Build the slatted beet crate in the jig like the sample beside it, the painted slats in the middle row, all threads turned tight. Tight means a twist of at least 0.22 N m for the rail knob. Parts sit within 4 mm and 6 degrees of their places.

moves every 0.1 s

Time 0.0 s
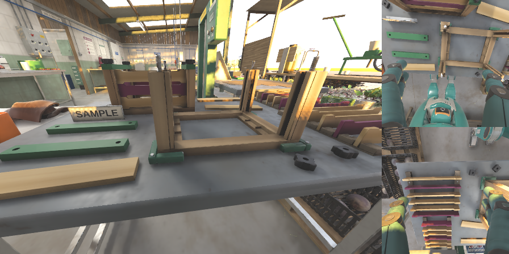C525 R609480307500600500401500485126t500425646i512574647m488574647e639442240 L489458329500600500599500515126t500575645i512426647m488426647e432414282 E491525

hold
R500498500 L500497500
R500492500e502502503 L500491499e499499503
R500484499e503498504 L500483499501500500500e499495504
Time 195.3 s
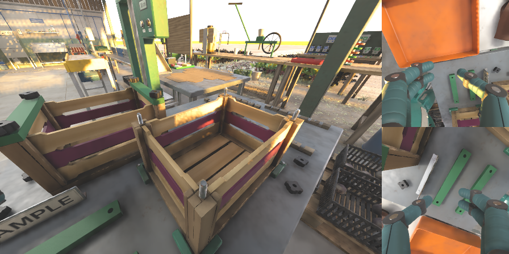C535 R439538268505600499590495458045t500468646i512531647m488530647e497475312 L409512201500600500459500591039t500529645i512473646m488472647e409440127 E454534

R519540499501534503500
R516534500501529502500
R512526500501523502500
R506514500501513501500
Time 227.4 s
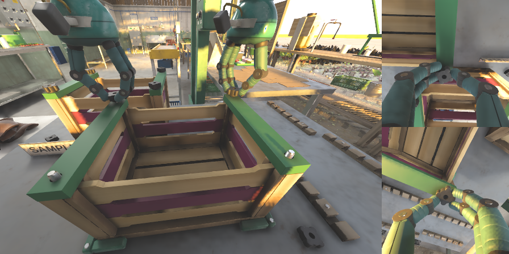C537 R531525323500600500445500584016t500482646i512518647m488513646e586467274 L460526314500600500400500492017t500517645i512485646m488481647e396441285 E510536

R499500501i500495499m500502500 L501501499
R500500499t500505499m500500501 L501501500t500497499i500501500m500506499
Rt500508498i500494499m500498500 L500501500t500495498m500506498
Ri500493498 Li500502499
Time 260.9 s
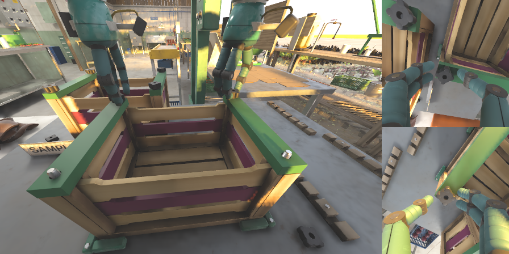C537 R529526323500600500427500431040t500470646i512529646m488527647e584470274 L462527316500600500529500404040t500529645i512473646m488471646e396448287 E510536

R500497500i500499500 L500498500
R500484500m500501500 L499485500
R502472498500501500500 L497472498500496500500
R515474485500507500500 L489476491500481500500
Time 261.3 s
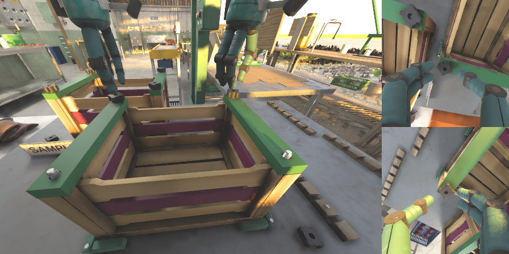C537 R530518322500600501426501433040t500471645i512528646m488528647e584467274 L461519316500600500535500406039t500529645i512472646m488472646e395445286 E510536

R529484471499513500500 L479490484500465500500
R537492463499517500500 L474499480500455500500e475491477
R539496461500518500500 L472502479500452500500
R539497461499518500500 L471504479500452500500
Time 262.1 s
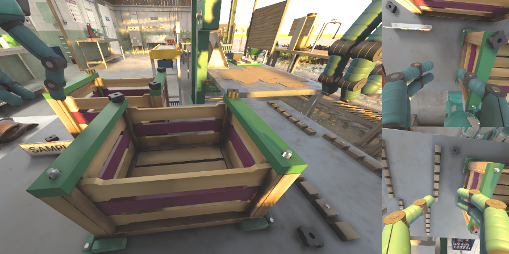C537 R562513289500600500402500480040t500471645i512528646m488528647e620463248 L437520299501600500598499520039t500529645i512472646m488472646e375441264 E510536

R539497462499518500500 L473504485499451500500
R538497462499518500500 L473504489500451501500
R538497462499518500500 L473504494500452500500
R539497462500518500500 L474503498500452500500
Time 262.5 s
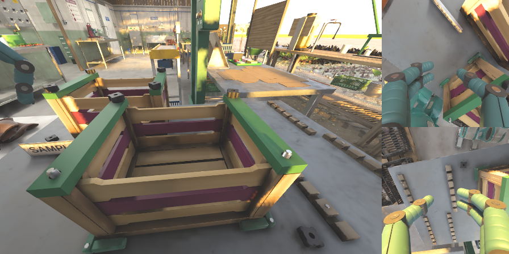C537 R579512271500600500400500508040t500471645i512528646m488528647e633456225 L425522295501600500559499580039t500529645i512472646m488472646e368441251 E510536

R538498463500517500500 L474504500499451500500
R533498467499515500500 L475504504499451500500
R526498475499512500500 L476504508500451500500
R515498486500507500500 L476504512500452500500
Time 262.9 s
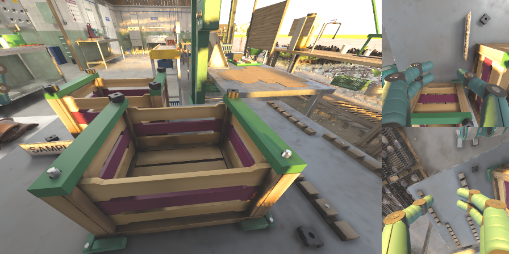C537 R592511258500600500404500528040t500471645i512528646m488528647e635444200 L414524297500600500489500599039t500529645i512472646m488472646e366441245 E510536

L476504516500452500500
L477504520500451500500
L478503523500451500500
L478504525500452500500
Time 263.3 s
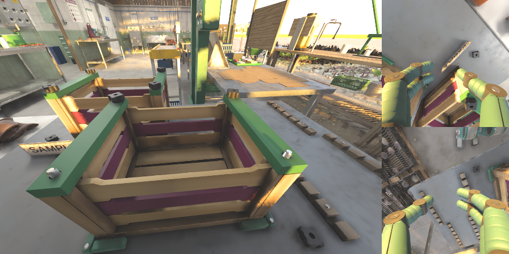C537 R592511258500600500404500529040t500471645i512528646m488528647e635443197 L403525306500600500425500566039t500529645i512472646m488472646e366441245 E510536

L479505527500452500500e505502514
L479508528500451500500e507501518
L479512530500451500500
L479521529500452500500
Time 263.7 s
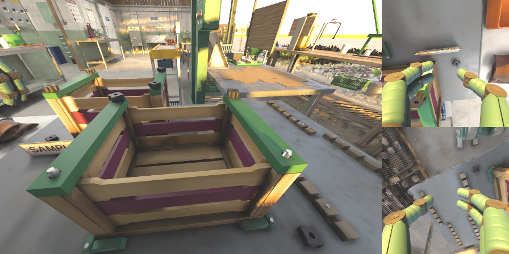C537 R592511258500600500404500529040t500471645i512528646m488528647e634443198 L394530319500600500400500498039t500529645i512472646m488472646e368442253 E510536

R500500500 L479528528500454500500
L482538523500461500500
L487546517500470501500
L493546510501482501500
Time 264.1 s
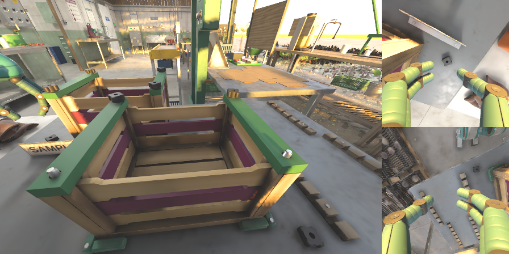C537 R592511258500600500404500529040t500471645i512528646m488528647e635443198 L387547328500600499415499448039t500529645i512472646m488472646e373449264 E510536

L497539504501492500500
L499522501
L500507500
hold
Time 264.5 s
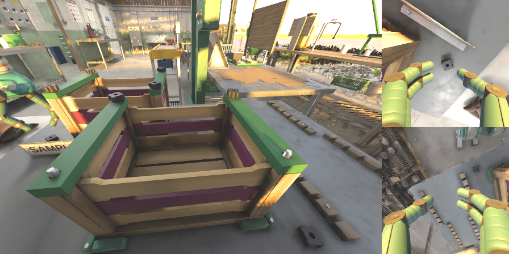C537 R592511258500600500404500529040t500471645i512528646m488528647e635443198 L387556328500600500417500444039t500529645i512472646m488472646e375454268 E510536

hold
hold
L498511501
L495521501500501500500
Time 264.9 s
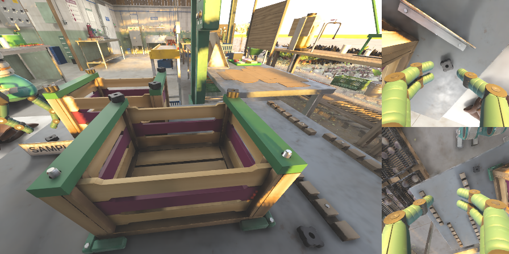C537 R592511258500600500404500529040t500471645i512528646m488528647e635443198 L386559329500600500417500445039t500529645i512472646m488472646e375455269 E510536

L496526501500502500500
L497525501t500497500i500503500m500504500
L499522501t500489500i500511500m500511500
L500518500t500492500i500508500m500508500
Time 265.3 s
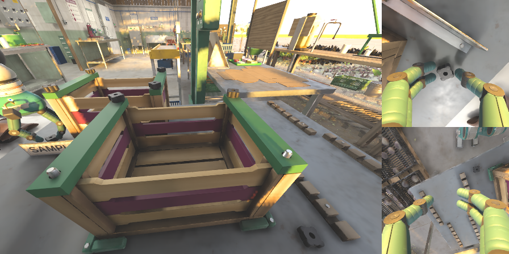C537 R592511258500600500404500529040t500471645i512528646m488528647e635443198 L385569329500600500416500446028t500523645i512478646m488478646e377461272 E510536

L500511500t500493498i500506499m500505499
Lt500498500i500502500m500502500
Lt500494499i500504499m500505499
Lt500483494i500513496m500514496
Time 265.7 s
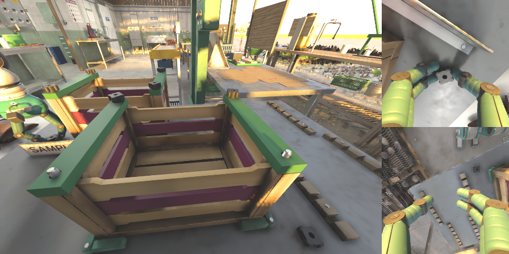C537 R592511258500600500404500529040t500471645i512528646m488528647e634443198 L385570329500600500416500446019t500518644i512483646m488481646e377463273 E510536

Lt500473486i500521491m500522491
Lm500523491
L500499500t500480490i500508497m500521492
L500488500t500483493i500504500m500519494
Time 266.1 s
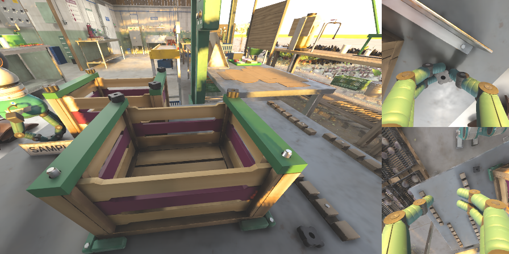C537 R592511258500600500404500529040t500471645i512528646m488528647e635443198 L385570329500600500416500446010t500514643i512492642m488481646e377463272 E510536

L502474498500502500500t500485494i500503500m500520493
L508464487500507500500t500491497i500501500m500515495
L515460475500512500500t500494498i500499500m500512496
L519461467500516500500t500495498i500498501
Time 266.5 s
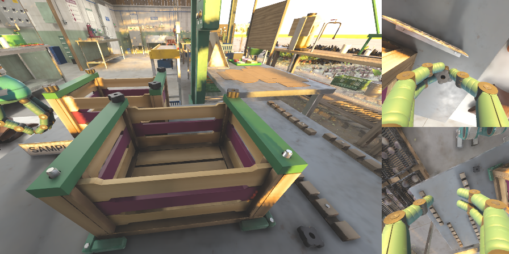C537 R592511258500600500404500529040t500471645i512528646m488528647e635443198 L390554322500600501410500457012t500514644i512491643m488480647e373453265 E510536

L522464463500518500500
L525466463499519500500t500493498i500499501
L527466465499520500500t500493498m500513496
L529465468499520500500t500494498m500512496
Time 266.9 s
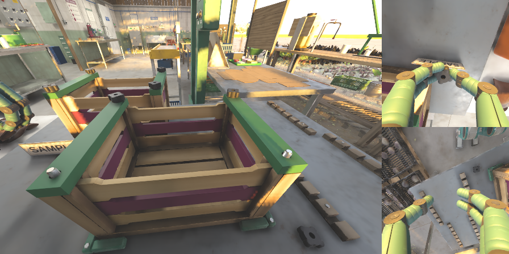C537 R592511258500600500404500529040t500471645i512528646m488528647e635443198 L401539306500600501401500486013t500515644i512490644m488480647e367444251 E510536

L532465471499519500500i500499501m500511497
L535465474499519500500t500496499i500498501m500510497
L538466478499519500500t500497499i500497501
L539466481499519500500t500498500i500496501m500509498
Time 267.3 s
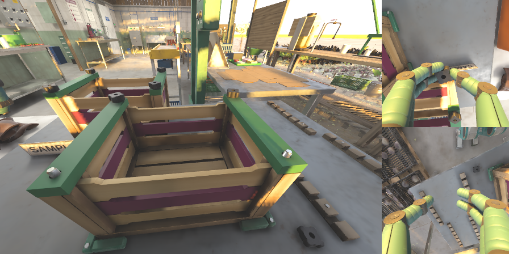C537 R592511258500600500404500529040t500471645i512528646m488528647e635443198 L414525296499600500401499511014t500515645i512489645m488480647e366441245 E510536

L539467483499519499500t500499500m500507498
L535471485500517499500
L528477488500513500500t500499499m500505498
L515487493499507500500i500498501m500505499
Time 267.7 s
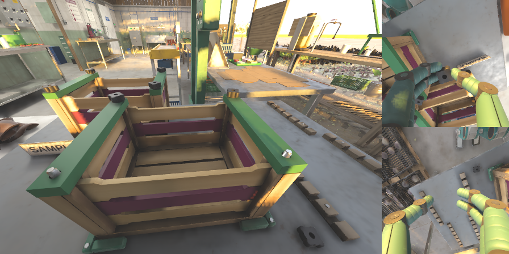C537 R592511258500600500404500529040t500471645i512528646m488528647e634443198 L430511289500600501407499537017t500518646i512486645m488482647e368439248 E510536

hold
Lt500495499i500501500m500506499
L500501500t500494498i500503499m500507498
B500499500
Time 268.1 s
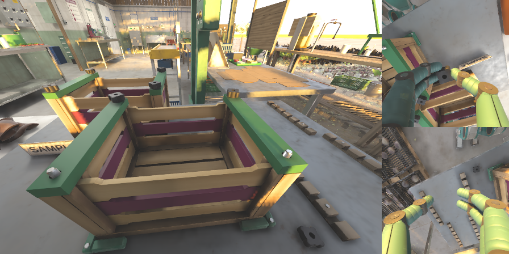C537 R592511258500600500404500529040t500471645i512528646m488528647e635443198 L430511289500600500407500537016t500517645i512487646m488482647e368439249 E510536

Lt500496499i500501500 B498495506
Lt500497499i500499500m500506498 B495488518
Lt500498499i500498500m500505498 B492481531
B490475542
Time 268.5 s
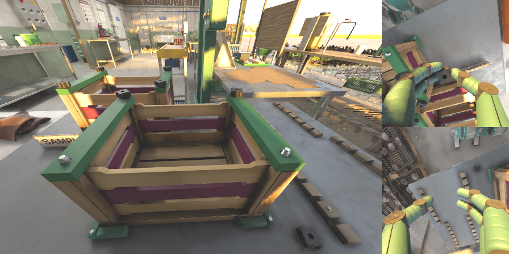C537 R592511258500600500404500529040t500471645i512528646m488528647e634443196 L430511289500600500407500537017t500518645i512486645m488482647e368439252 E510536

Lt500498500i500498501m500504499 B488470549
Lt500496499i500501500m500506498 B488468551
Lt500493498i500503500m500508498 B488469550
Li500503499m500507498 B489472546
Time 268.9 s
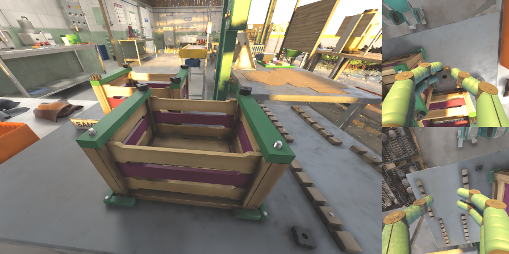C537 R592511258500600500404500529040t500471645i512528646m488528647e633443196 L430511289500600500407500537016t500517645i512487646m488482647e367439252 E510536

Lt500495498i500501499 B491476539
Lt500497499i500499500m500506498 B494483528
Lt500498500i500498501m500505499 B497491515
Li500497501
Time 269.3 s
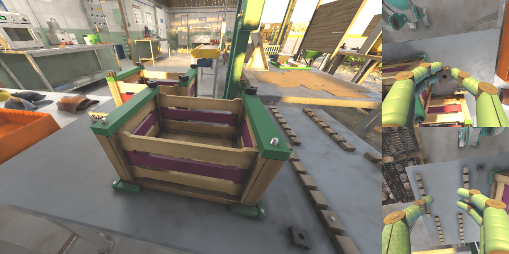C537 R592511258500600500404500529040t500471645i512528646m488528647e634443198 L430511289500600500407500537016t500518646i512487646m488482647e367439249 E510536

Lm500504499
Lt500498499
hold
Lt500499499m500503499
